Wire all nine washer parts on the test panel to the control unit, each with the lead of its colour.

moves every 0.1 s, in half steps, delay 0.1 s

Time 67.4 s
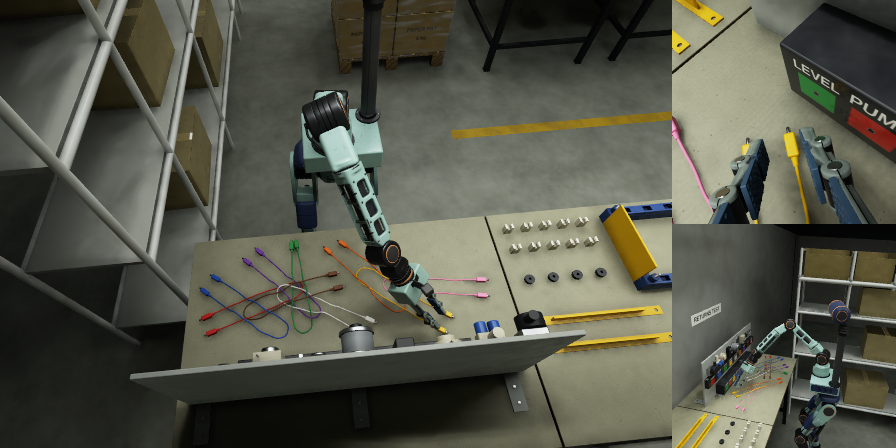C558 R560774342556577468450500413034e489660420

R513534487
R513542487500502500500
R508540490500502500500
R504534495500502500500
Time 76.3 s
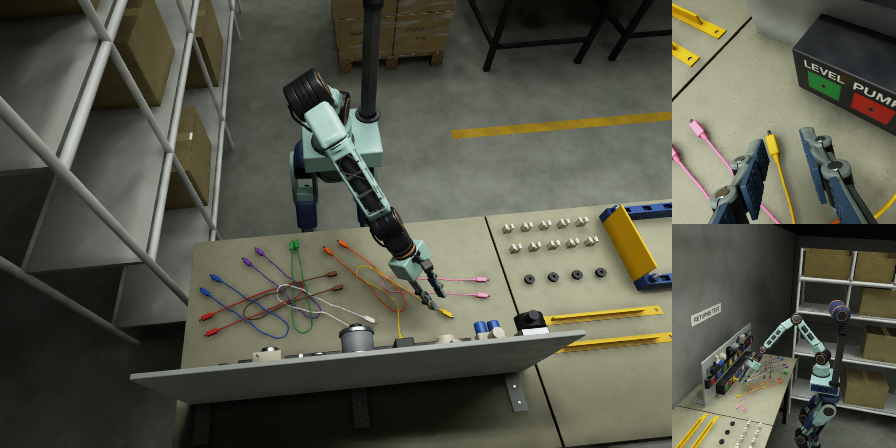C558 R561764351552577462441500419034e480651428

R524546508
R508540502502498499500
R503522501
R500506500500500500500
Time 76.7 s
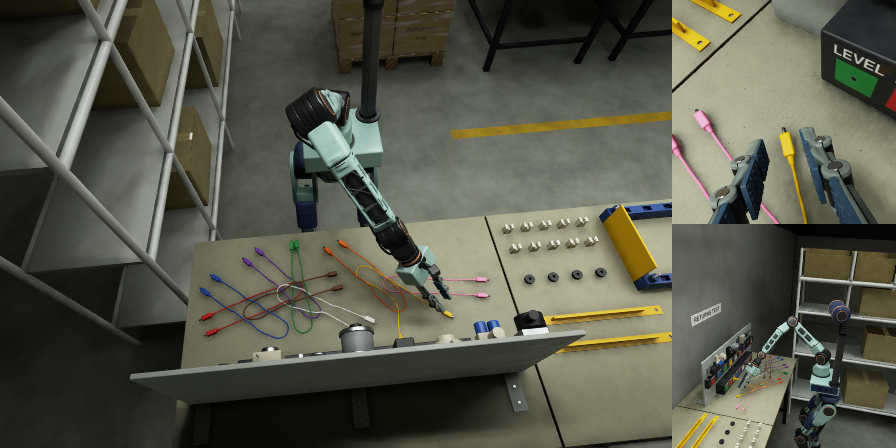C558 R566772353554577465446500416034e480659422

hold
hold
R508516497
R516532494
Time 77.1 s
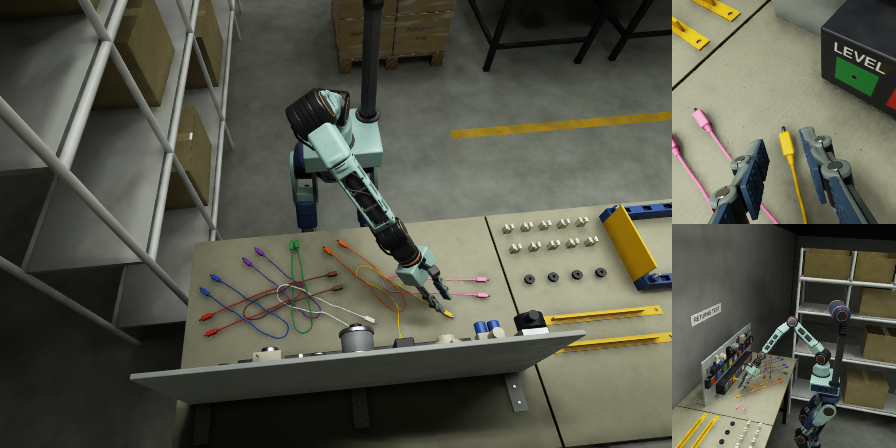C558 R566773353554576465446500416034e480659421

R514542493500502500500
R508540494
R506536498
R502530499
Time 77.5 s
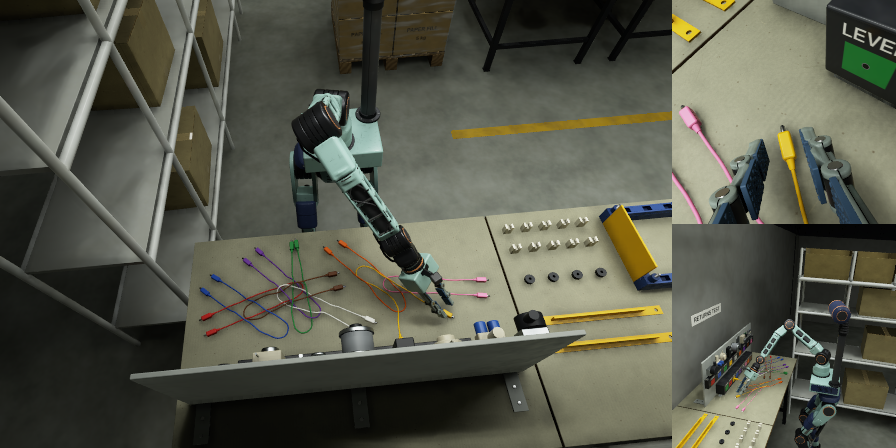C558 R569782352554577465445500416034e483665417

R500516500
hold
R500500500
R500500500500500500466
hold
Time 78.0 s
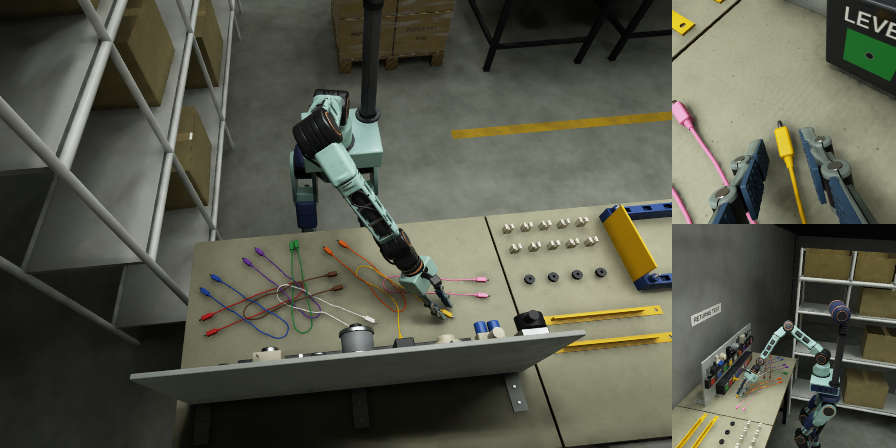C558 R569785352554576465445500416034e484668415

hold
hold
hold
hold
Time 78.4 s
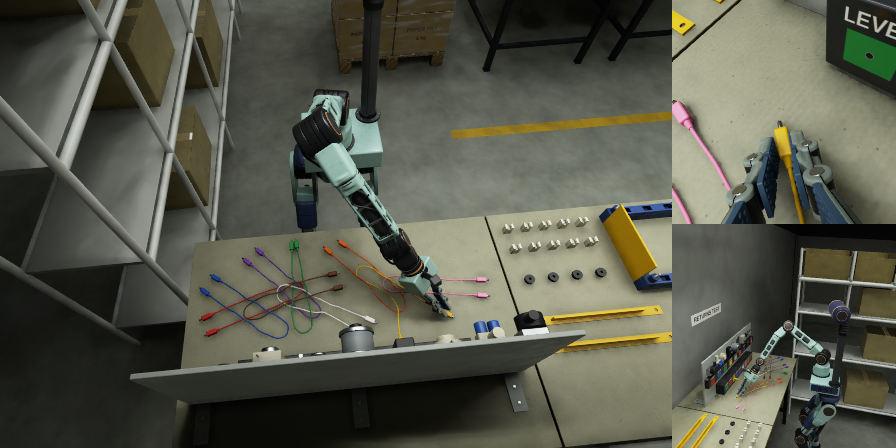C558 R569785352554576465445500416013e484668415

hold
hold
hold
hold
R500472500501502502500
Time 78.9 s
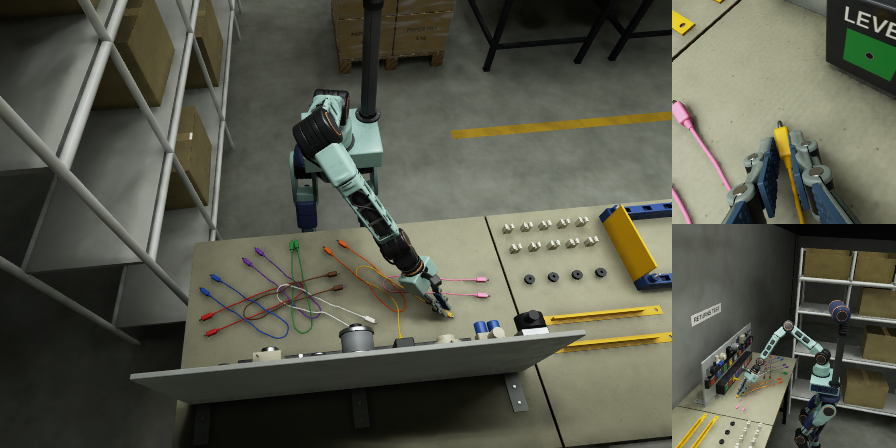C558 R569785352554576465445500416013e484668415

R498444501502504503500
R494430502507512510500
R488428501513522516500
R482428498515528519500
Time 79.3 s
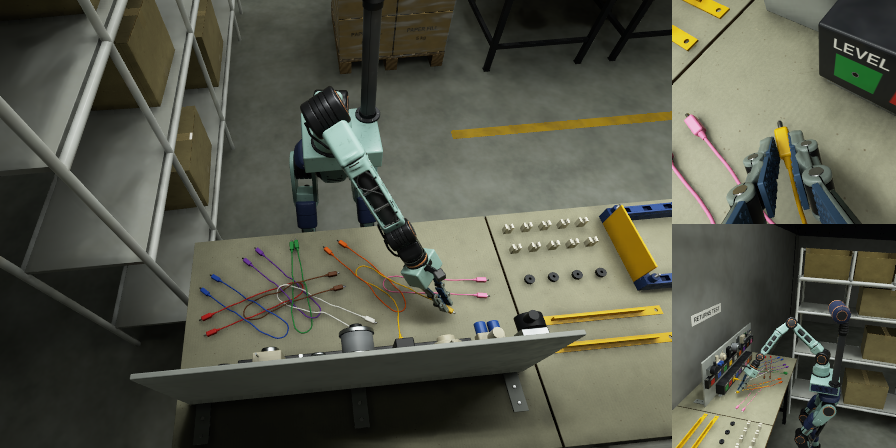C558 R567773352548580464440501420013e489658421

R472432497515532519500
R459440496514534514500
R448444494512538511500
R438452493507540507500
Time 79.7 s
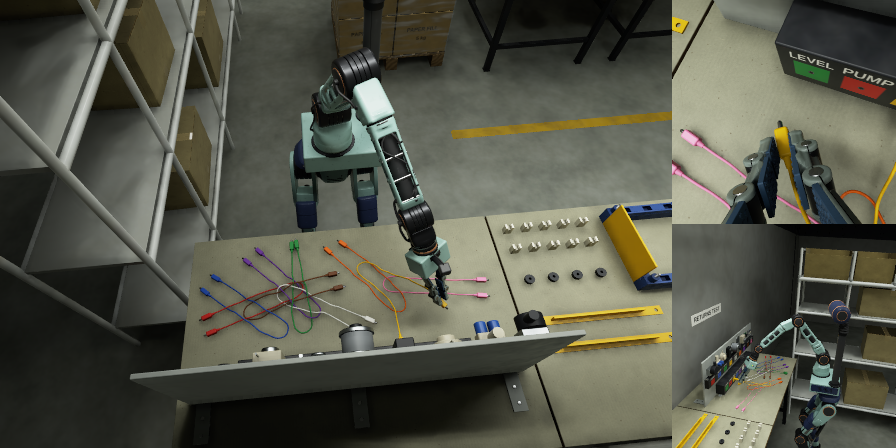C558 R560759351529589465422501437013e506645437

R428456493501544502500
R416462489491546497500
R409464486479546494500
R413466481474542493500
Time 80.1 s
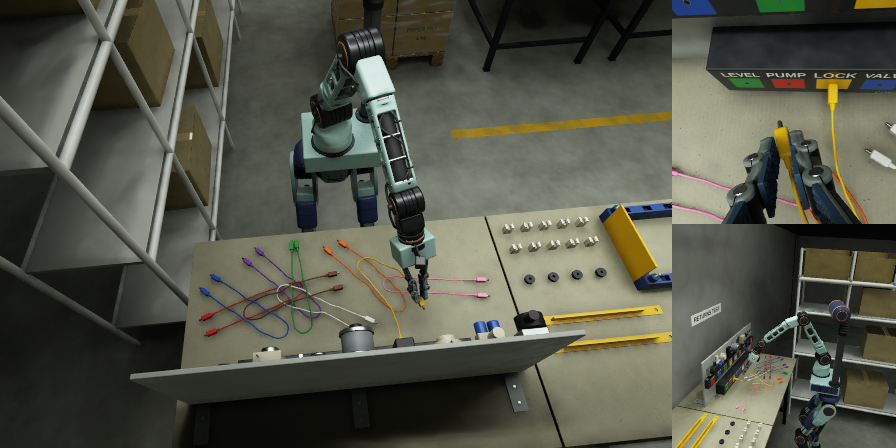C558 R543749349516587454406500467013e509639448

R425470473475536495500
R442478464481526496500
R462484458486514500500
R482492455494506502500
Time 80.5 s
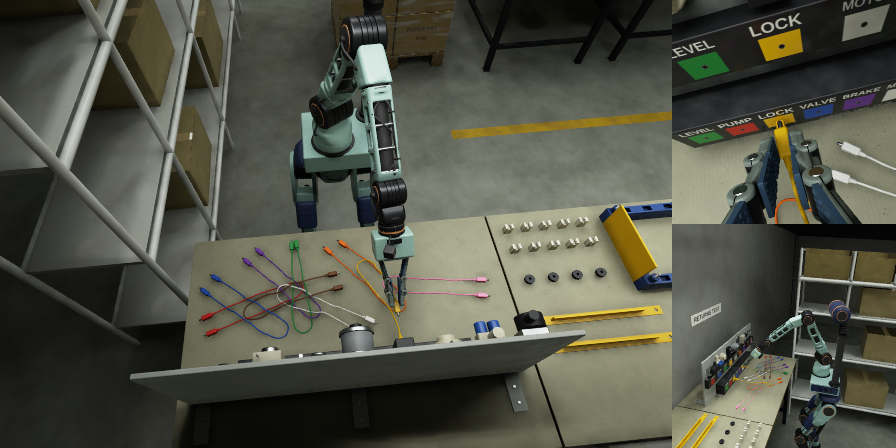C558 R529743343507578438401501489013e511636456

R496498455498502501500
R499500469
hold
hold
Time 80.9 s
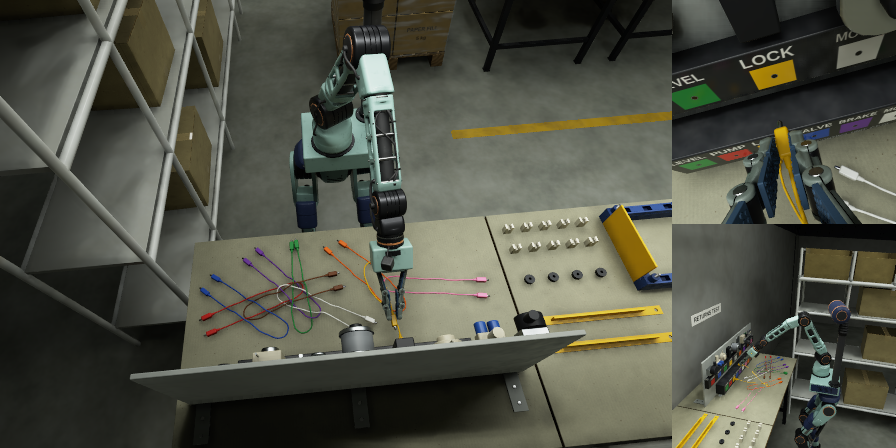C558 R527743335506577436400500491013e512638451

hold
R502500499
R499498488
R499494469
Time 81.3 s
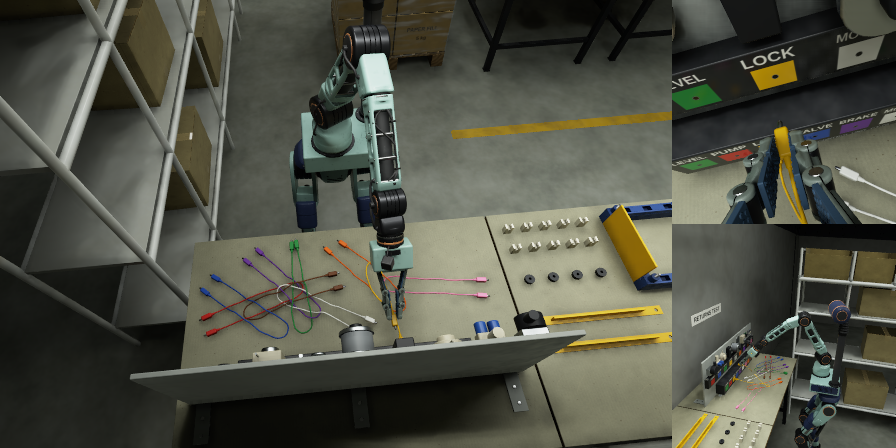C558 R527742335506577436400500491013e512638451

R498496458
R498498458
R499500460
R503504465
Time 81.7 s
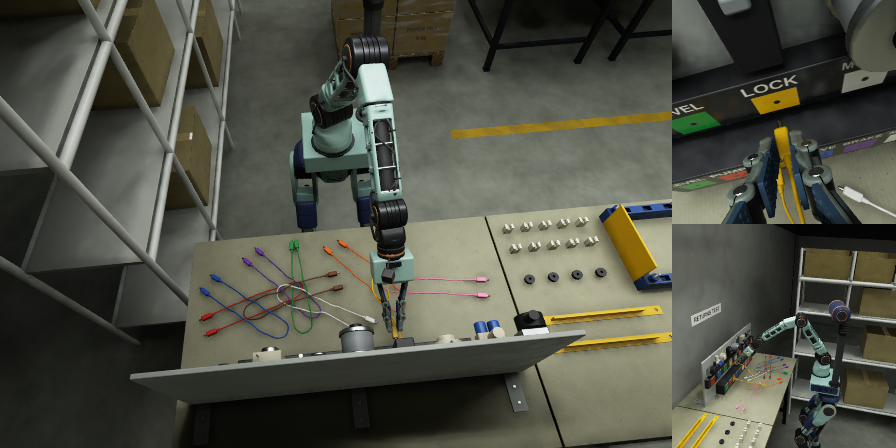C558 R527742326506577436400500491013e512641446

R502506470
R503506479
R501504480
R503502476
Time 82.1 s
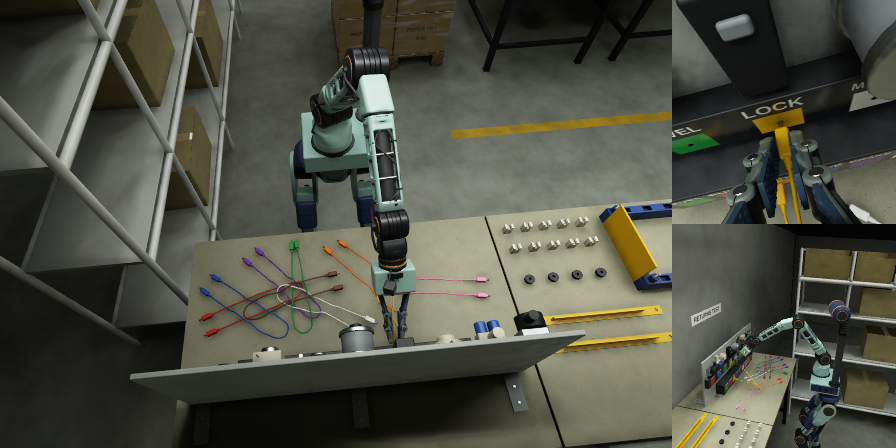C558 R527743320506577436400500491013e512645441

R503502469
R504502459
R505502461
R504500463
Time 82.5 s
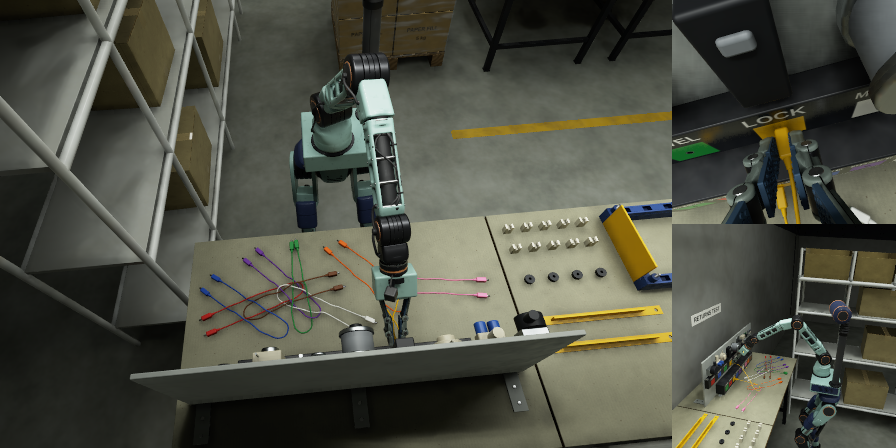C558 R527743318505579439400500491013e512647437

hold
hold
hold
R501500487492500498500
R501500502
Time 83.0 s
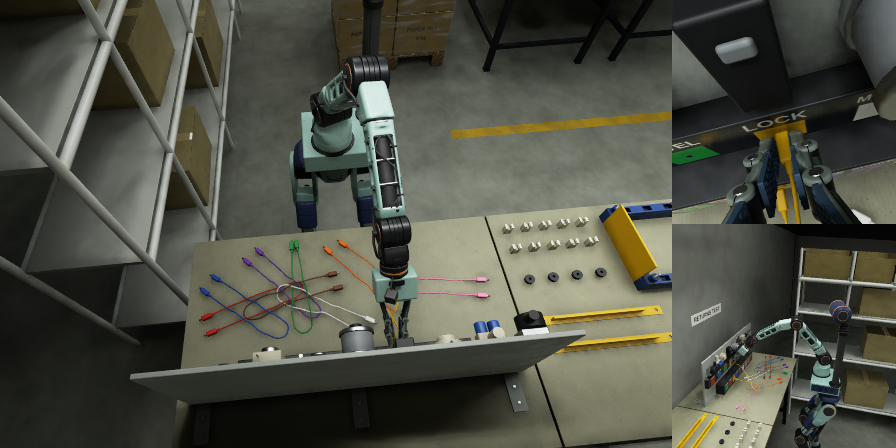C558 R527743317505579439400500491013e512648437

R501500504
hold
hold
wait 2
R499500503500500500521
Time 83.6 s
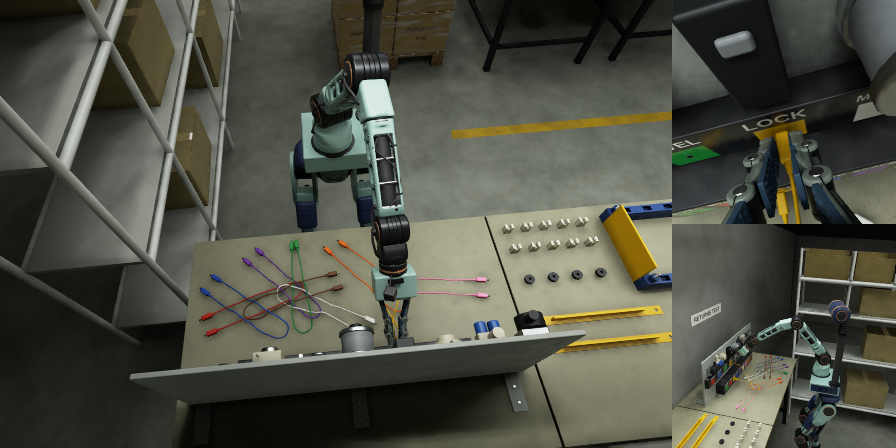C558 R527743318506577436400500491013e512646438

hold
hold
R500500500
hold
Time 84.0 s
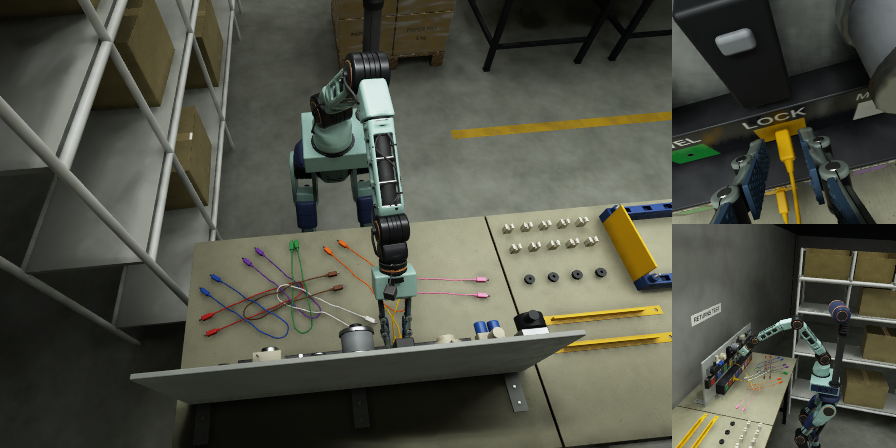C558 R527743318506577436400500491034e512646439

hold
R499492513
R496482534
R493472555503496501500
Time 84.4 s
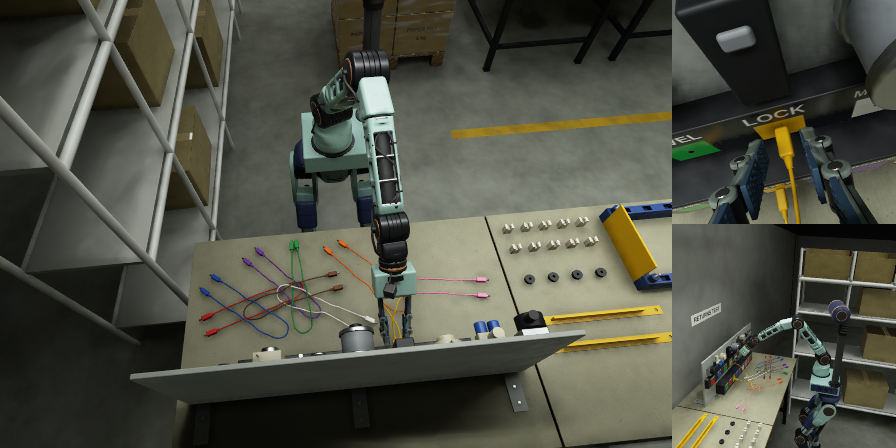C558 R527742320506577436400500491034e512645440

R490470564507492500500
R479478567517482503500
R472490569529470507500
R463498570535460510500
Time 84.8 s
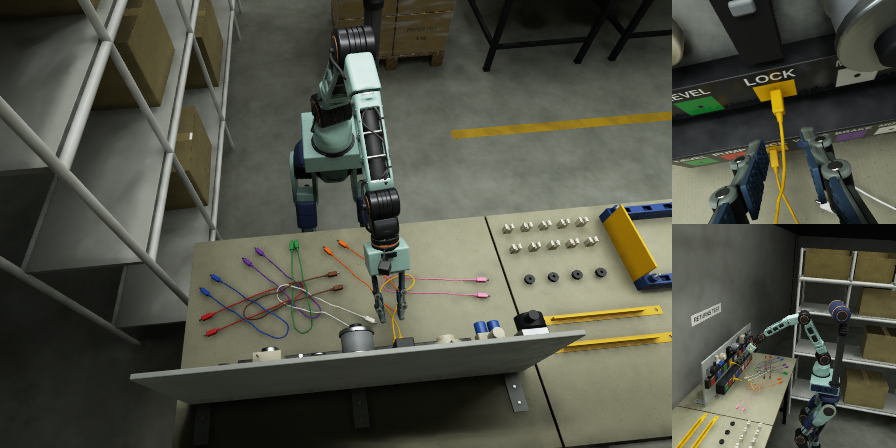C558 R524736334510582444402499481034e505638449

R456504568537452512500
R452512565536448514500
R447518562533446517500
R446524555526444517500
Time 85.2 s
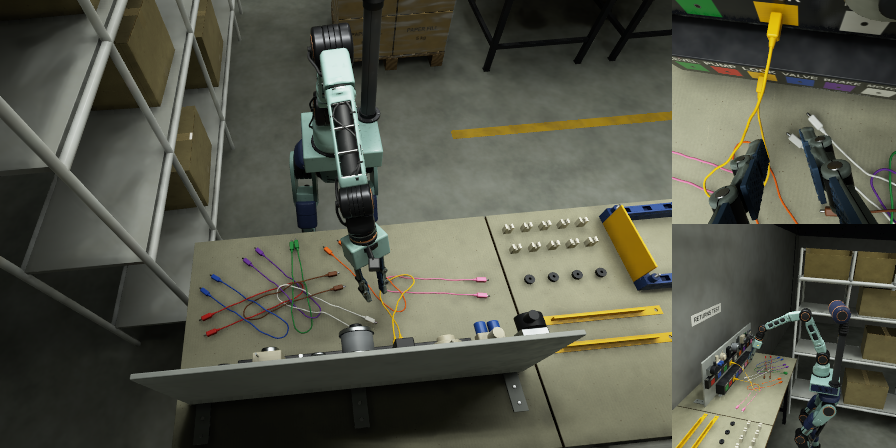C558 R514738349516594472415499448034e493636449

R442528553519440514500e481510486
R440530550511440509500e478504496
R440532550504438502500
R440532547498440494500
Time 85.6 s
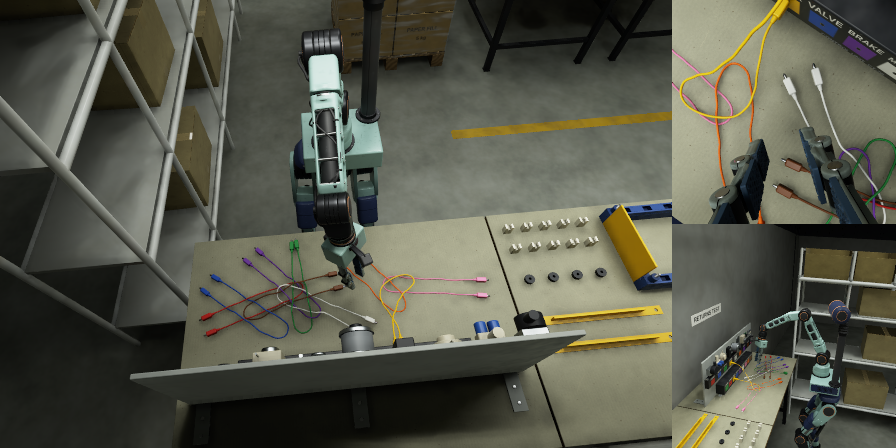C558 R502744361516598490446500416034e488637447

R445532544494444484500
R450532540493446478500
R451536542494448470500
R453542541497450466500
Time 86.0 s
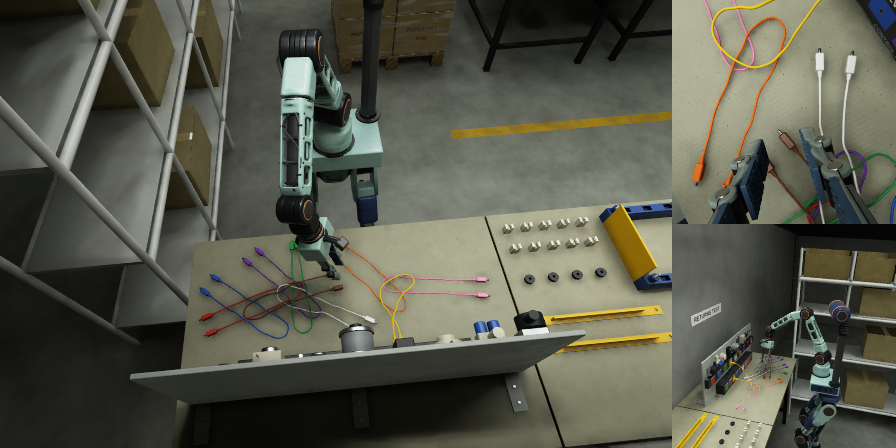C558 R490751370532595496486500401034e477638448

R455550537500452464500
R463554532503456465500
R474558522505464468500
R483558514504474478500
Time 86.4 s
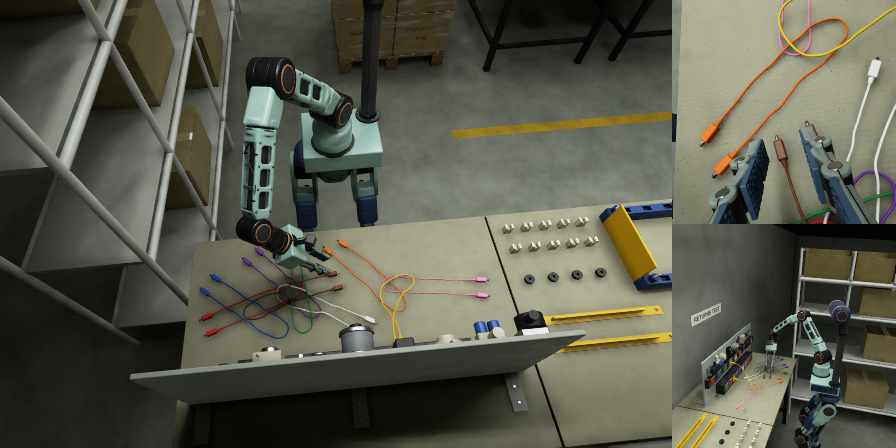C558 R481762378555582511520500402034e458648440

R494556506504484488500
R499544503503490493500
R500522500
hold
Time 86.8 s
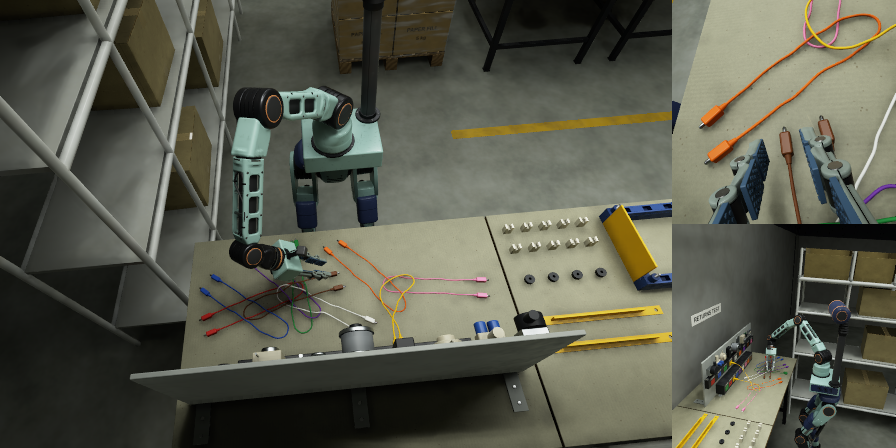C558 R480773380562576521532500405034e449662431

hold
hold
R511516505500504500500
R519534511500508500500
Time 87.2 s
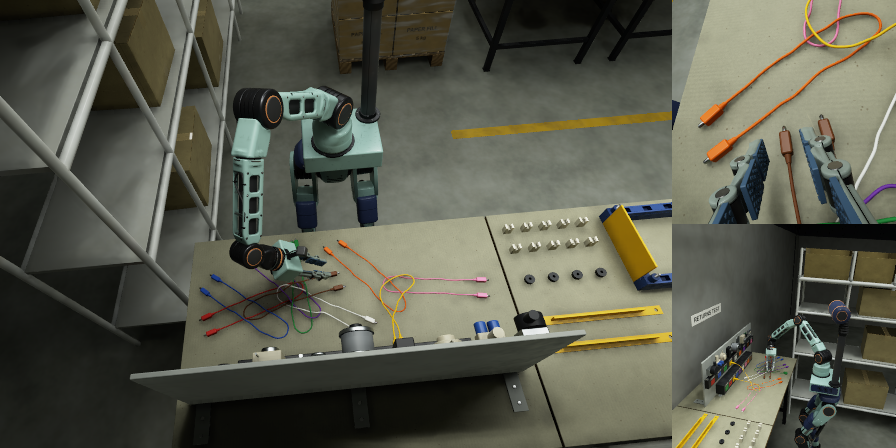C558 R480773380561576520531500405034e449662431

R518540509500508500500
R512538507500506500500
R505536504
R501532502
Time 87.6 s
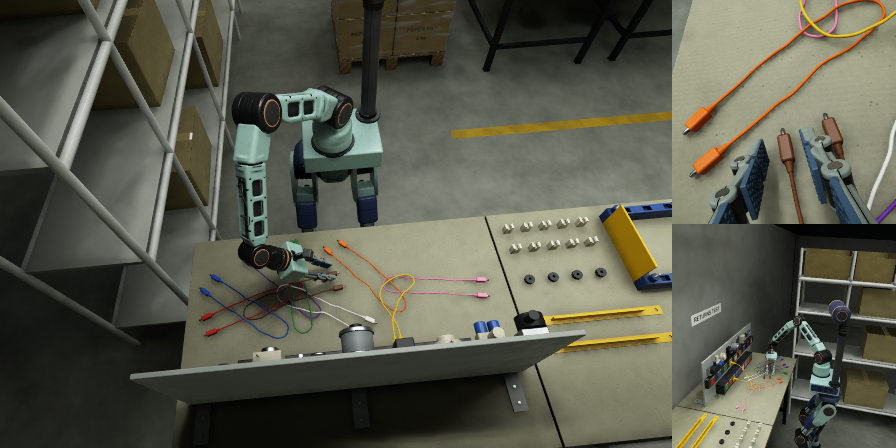C558 R483782382562576517526500404034e448664430

R500518500
hold
hold
R500498500500502500466
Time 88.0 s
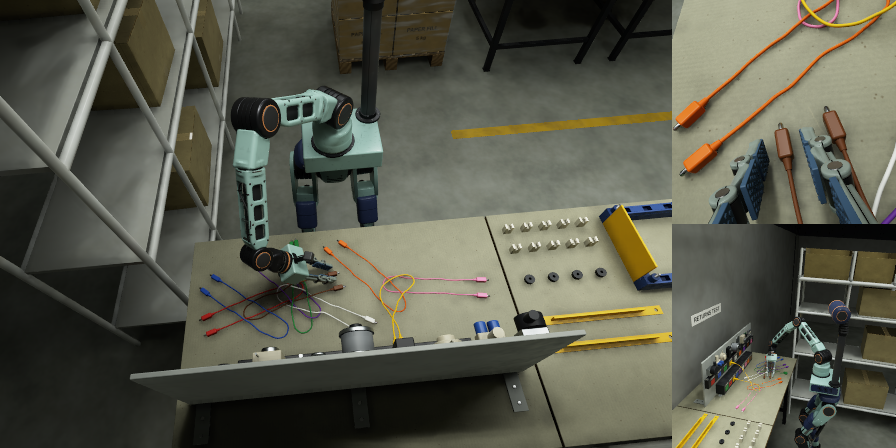C558 R484785382562576517526500403034e447667428

hold
R500500500
hold
hold
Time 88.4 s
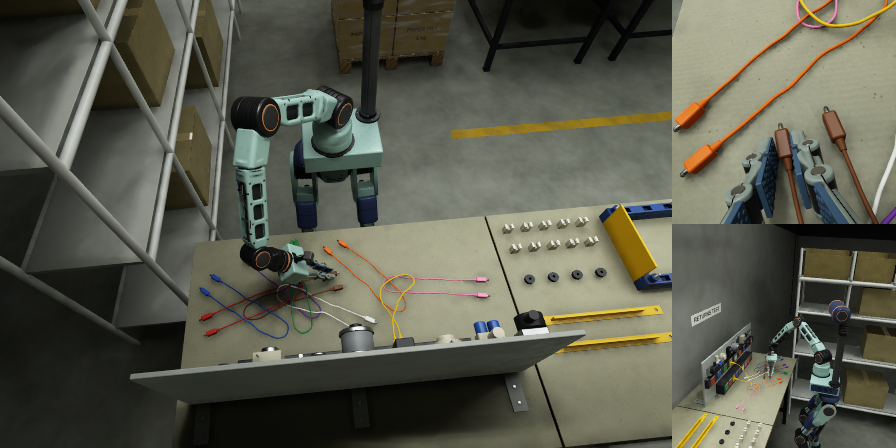C558 R483785382563576516525500403014e447666429

hold
hold
hold
hold
Re482504509
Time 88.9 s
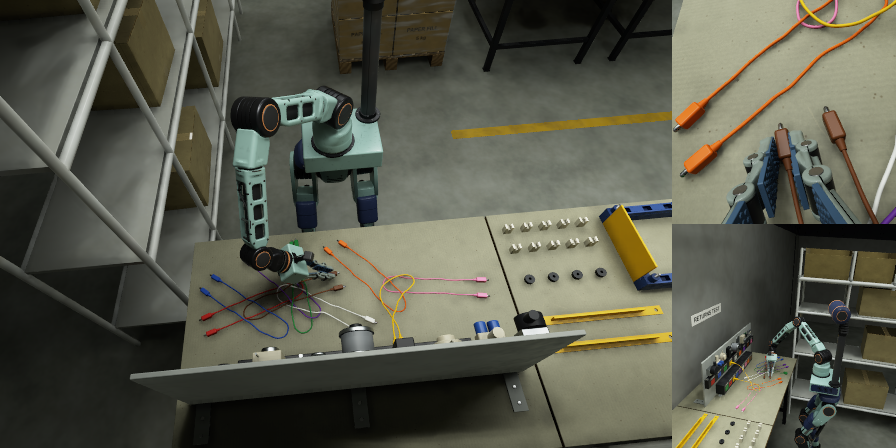C558 R484785382563576517525500403013e447666429

Re465512516
Re459516518
R500494500e464512519
R500470500500500500500e484490523
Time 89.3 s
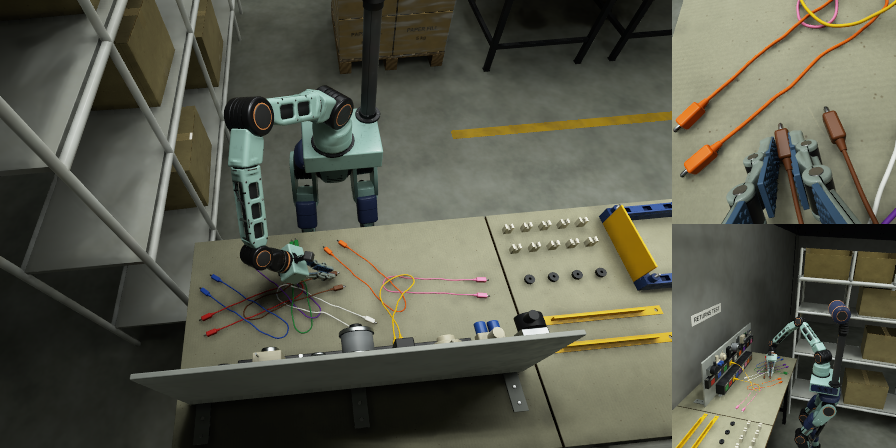C558 R484785382562576517526500403013e441668431

R499440498500502500500
R494408492499514498500
R492388484502526496500
R488378479501534494500
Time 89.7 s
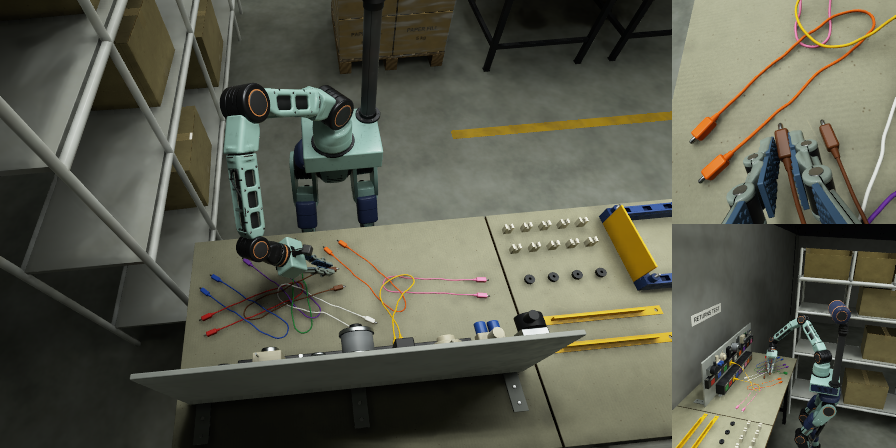C558 R483773381563577513521500402013e440661438

R484378469500538493500
R480378466502544492500
R479382461502546492500
R476382461499550491500
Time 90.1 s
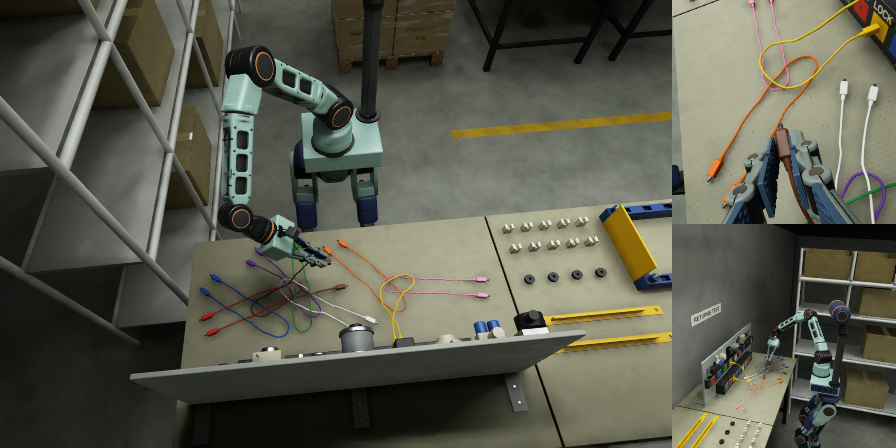C558 R479746375567574494491500400013e446647452

R475380462497552492500
R472380466496552493500
R473380470496554493500
R471380474496554493500
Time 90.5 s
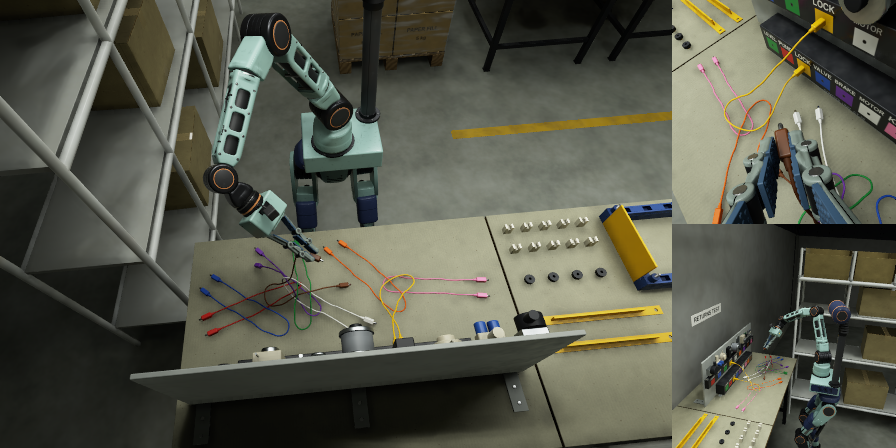C558 R474720366563571467454500411013e457636466

R470380479496554493500
R468378481494554494500
R468380485494550494500
R465378487494550494500
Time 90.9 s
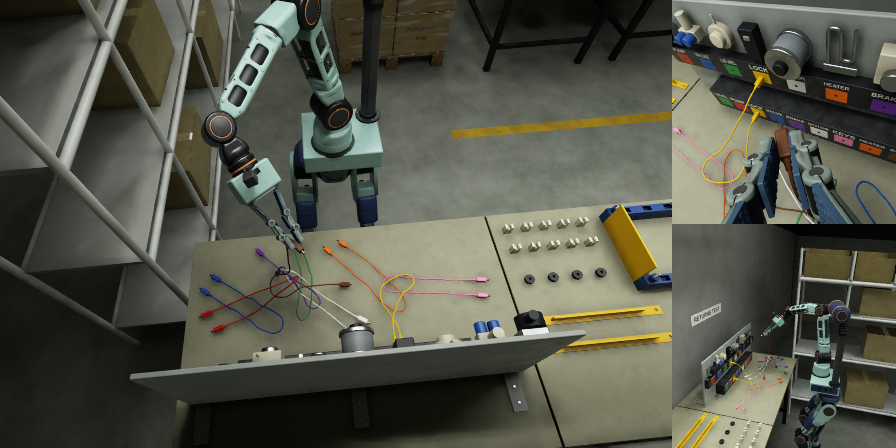C558 R467693362547567442422500438013e475628478

R465380490493548497500
R466382492494544499500
R468388492494538499500
R470396491494532499500
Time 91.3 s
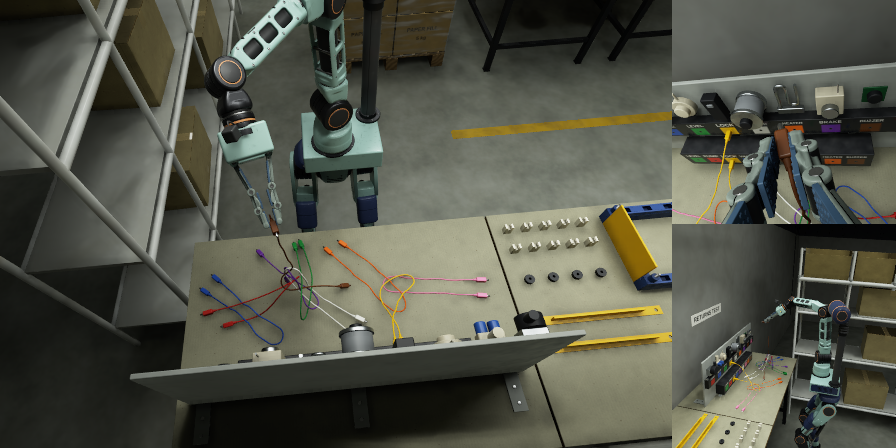C558 R459666359524563426405500470013e489626486

R471404493496526498500
R475414495497518499500
R477420494497510499500
R479428494
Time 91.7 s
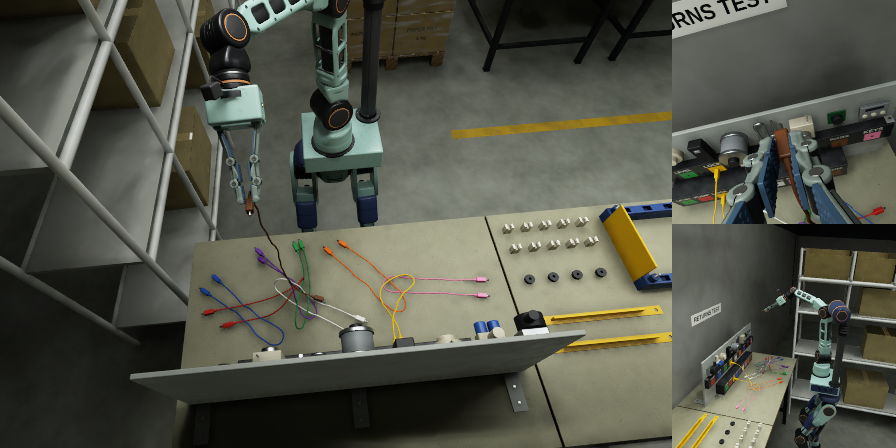C558 R453644358509561421401500489013e490626486

R481434496
R483438497
R486444497
R486448497
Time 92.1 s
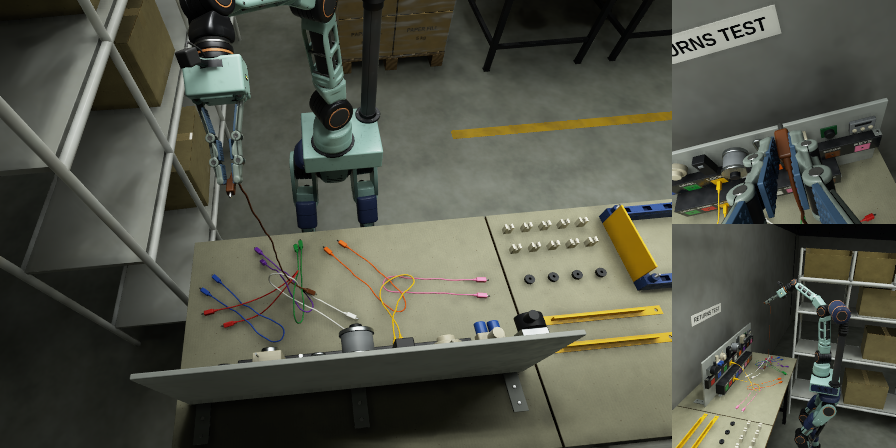C558 R449629357507560421400500491013e482627481

R489458498
R493476497
hold
hold
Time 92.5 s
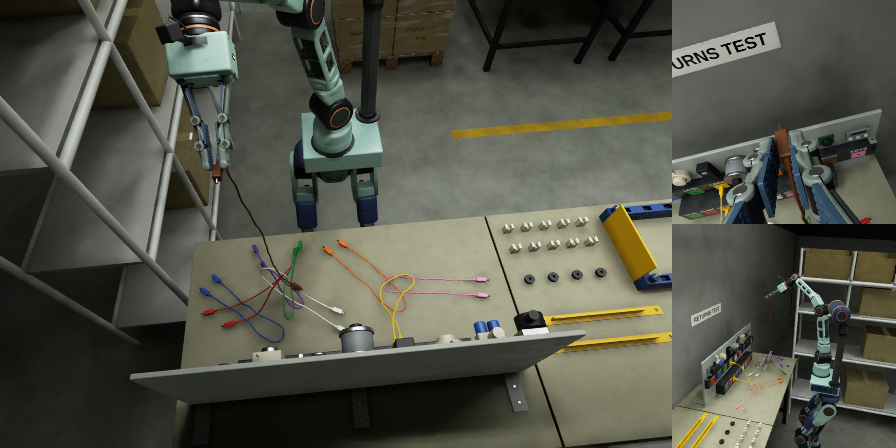C558 R446621357508560421400500491013e475628476

hold
hold
hold
hold
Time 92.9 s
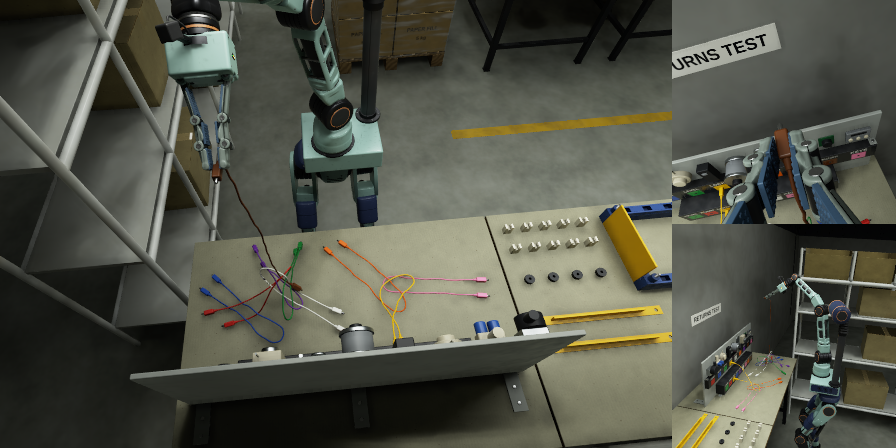C558 R446621357508560420400500491013e475628476

hold
hold
hold
Re509498496
